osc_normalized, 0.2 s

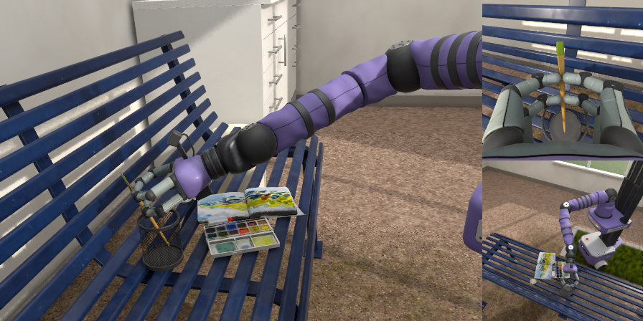R 609 475 141, 39 84 -37, 90 -43 0, 2, tips 18 -10 131, 18 8 131, -18 9 131, -18 -9 131. Camera -95 672 510, 78 -48 -39, -54 -84 -5

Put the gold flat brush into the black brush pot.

[-0.007, -0.009, -0.093, 0.000, 0.000, 0.000, 1.00, 0.000, 0.000, 0.000, 0.000, 0.000, 0.000, 0.000, 0.000, 0.000, 0.000, 0.000, 0.000]
